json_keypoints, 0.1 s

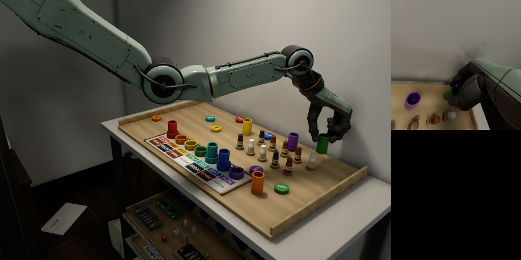R 854 138 102, 1 0 -100, 100 9 1, 24, tips 20 31 149, 31 73 150, 8 75 150, -13 49 78. Base. Camera 485 -733 528, -1 90 -43, 100 1 0
{"arm": {"points": [853.0, 138.1, 221.8, 832.4, 136.2, 101.6, 875.7, 140.3, 102.0], "thumb": [19.6, 31.5, 148.7], "index": [31.0, 73.5, 150.2], "middle": [8.3, 74.7, 149.8], "ring": [-13.3, 48.8, 78.0]}, "base": [0.0, 0.0, 0.000]}

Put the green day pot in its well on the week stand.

{"arm": {"points": [826.7, 140.6, 248.1, 812.9, 139.2, 128.1, 840.5, 142.8, 128.1], "thumb": [20.4, 44.8, 145.3], "index": [29.8, 66.8, 148.1], "middle": [8.3, 71.0, 148.1], "ring": [-13.3, 48.2, 75.3]}, "base": [0.2, 0.0, 0.001]}
